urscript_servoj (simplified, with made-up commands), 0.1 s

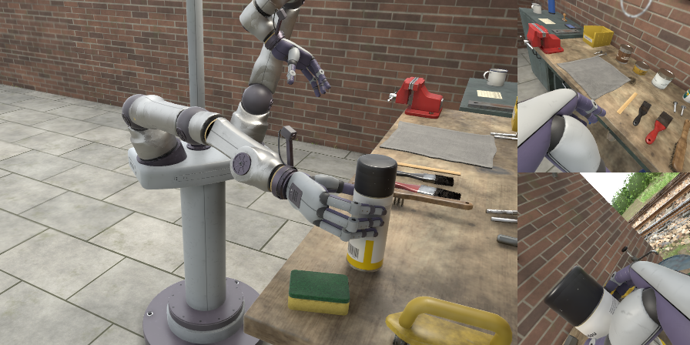R joints -11 80 27 -45 -8 110, 899 -21 131, 55 83 -11, 84 -55 1, 58, tips 16 15 137, 26 90 138, 5 90 138, -15 91 134. L joints -42 -1 115 118 -81 -12, 373 188 214, 72 -13 -68, 5 -97 24, 106, tips 17 12 136, 28 -115 137, 5 -116 138, -18 -116 134. Camera 1382 -500 473, -81 43 -41, 46 89 3
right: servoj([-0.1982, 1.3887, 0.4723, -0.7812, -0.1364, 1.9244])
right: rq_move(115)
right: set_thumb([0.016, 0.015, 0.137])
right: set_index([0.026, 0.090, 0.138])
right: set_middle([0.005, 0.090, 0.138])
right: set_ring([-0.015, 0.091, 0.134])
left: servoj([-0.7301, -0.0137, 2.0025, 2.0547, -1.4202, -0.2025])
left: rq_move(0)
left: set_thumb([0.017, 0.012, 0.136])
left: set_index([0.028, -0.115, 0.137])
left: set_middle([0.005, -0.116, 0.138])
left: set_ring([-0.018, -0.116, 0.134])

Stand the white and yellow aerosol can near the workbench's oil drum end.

right: servoj([-0.1751, 1.4243, 0.4311, -0.9128, -0.1514, 2.0518])
right: rq_move(150)
right: set_thumb([0.019, 0.045, 0.131])
right: set_index([0.025, 0.074, 0.136])
right: set_middle([0.005, 0.080, 0.136])
right: set_ring([-0.015, 0.087, 0.134])
